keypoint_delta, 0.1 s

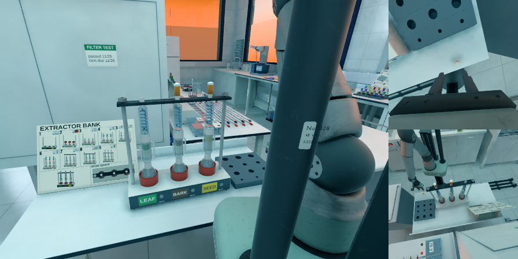R 338 428 647, 0 100 2, 100 0 -2, 44. Base. Camera 569, 0 36 93, 100 -1 0

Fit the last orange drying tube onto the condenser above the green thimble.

R512519503501500495501500498 B500500500
